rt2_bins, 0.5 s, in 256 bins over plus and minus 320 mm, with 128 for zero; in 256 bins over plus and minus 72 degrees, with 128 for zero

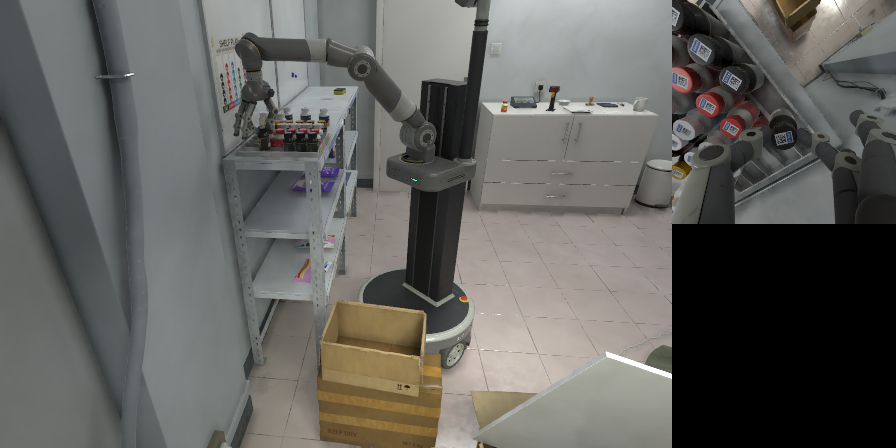R 624 -283 1204, -6 -2 -100, 100 7 -6, 29, tips 0 -28 176, 30 94 176, 0 25 178, -30 95 177. Base. Camera 1325 1140 1577, -53 -72 -46, -80 60 -3

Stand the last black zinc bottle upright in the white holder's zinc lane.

0 127 128 121 133 124 128 231 128 128 128 128 128 128 128 128 128 128 128 128 128 128 128
